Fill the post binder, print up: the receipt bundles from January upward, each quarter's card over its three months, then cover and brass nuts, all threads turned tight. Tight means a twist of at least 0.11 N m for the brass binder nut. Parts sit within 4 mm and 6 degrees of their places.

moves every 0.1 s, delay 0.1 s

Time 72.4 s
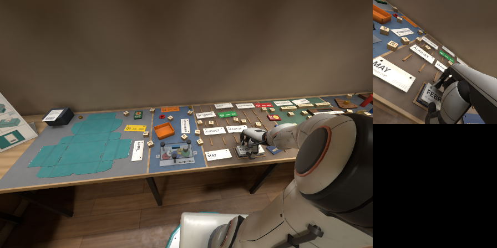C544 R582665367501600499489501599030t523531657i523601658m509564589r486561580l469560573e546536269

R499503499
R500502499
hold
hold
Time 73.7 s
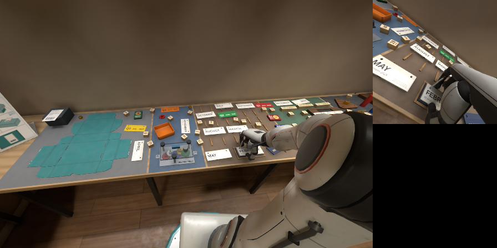C544 R582666367501600499489501599032t522530659i522603661m509564589r486561580l469560573e546536268

R500485499m500498510r500499505l501497507
R500476499t498499501m500497511r500498505l500498504
R500464500t500499501m500500509r500498509l501498507
R500455501t501499501m500501506l501499506
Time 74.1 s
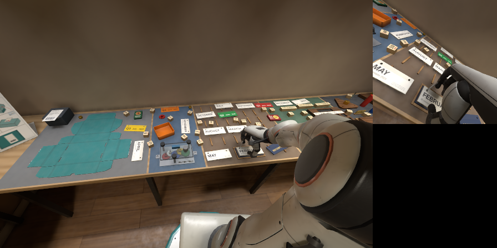C544 R582655367501600499489501599033t521529662i522604663m509561601r486558587l469557579e542535262

R501451504501500501500i500501500m500501504r500499507
R504454511
R511470527l500500501
R517487543499501500500m500500501
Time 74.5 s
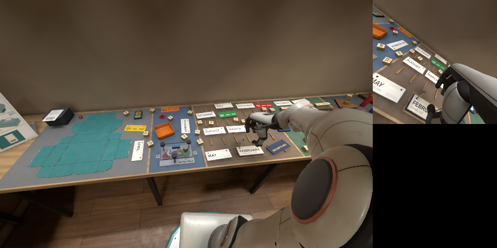C544 R585637374501600501489499599034t522528662i522605663m509562605r486557593l470556584e540535260

R519499550
R519500551
R519501550501501500500
R518504548
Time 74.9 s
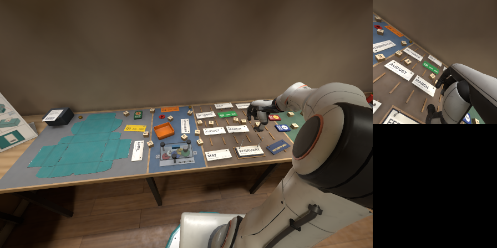C544 R594637398500600498491502600034t522528662i522605663m509562605r486557594l469556584e551538279

R515516539
R511527529502501500500
R505528515
R502522504
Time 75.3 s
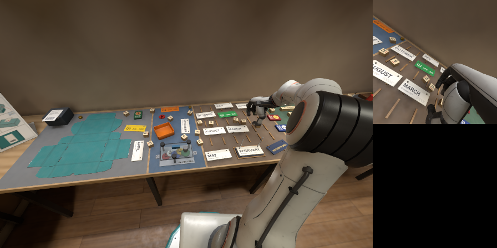C544 R597646408499600498491502600034t522528662i522605663m509562605r486557594l469556584e558544292

R500512499
hold
hold
hold
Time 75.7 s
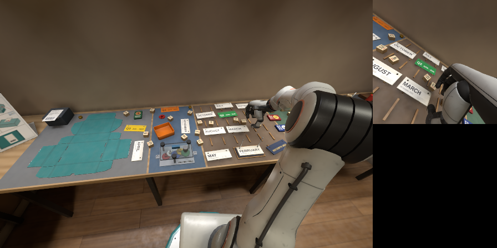C544 R598649408500600500491500600034t522528662i522605663m509562605r486557594l469556584e559544293

hold
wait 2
R490503501
R479508502
R468512504
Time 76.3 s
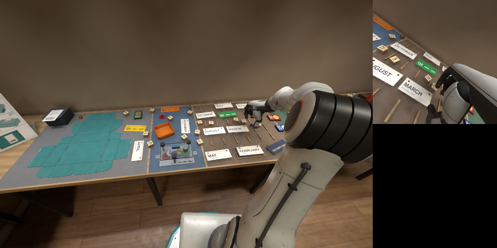C544 R593651409500600500491500600034t522528662i522605663m509562605r486557594l469556584e557544293

R461516505
R463520504
R471524503
R482523502
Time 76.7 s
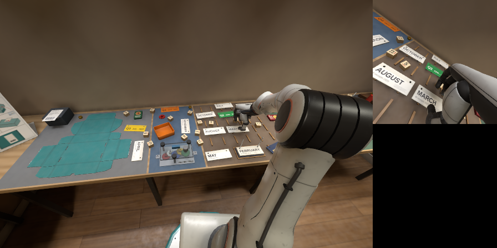C544 R578660411500600500491500600034t522528662i522605663m509562605r486557594l469556584e554544295

R493519500
R499510499
hold
hold
